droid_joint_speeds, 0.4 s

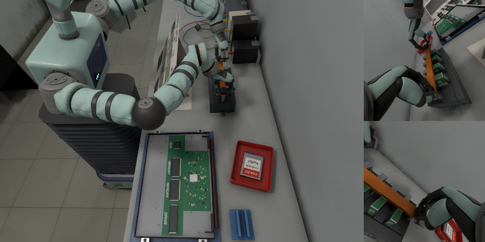R joints 94 41 -74 90 83 -95 109, 618 -66 110, 1 1 -100, 99 -14 1, 18, tips 11 22 104, 20 54 105, 4 52 105. L joints 96 57 -84 79 132 -56 -16, 616 130 111, 0 -1 -100, -44 90 -1, 16, tips 22 -24 104, 19 -54 105, 4 -52 104. Torso joints 192. Base. Camera 532 -664 743, -10 58 -81, 99 4 -9

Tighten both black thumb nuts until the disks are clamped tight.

[0.00, 0.01, 0.00, 0.00, 0.00, 0.01, -0.01, 0.96, 0.000, 0.000, 0.000, 0.000, 0.000, 0.000, 0.000, 0.000, 0.000, 0.00, 0.00, 0.00, 0.00, 0.00, 0.00, 0.00, 0.99, -0.005, -0.002, 0.000, 0.000, 0.000, 0.000, 0.000, 0.000, 0.000, 0.000, 0.000, 0.000, 0.000]
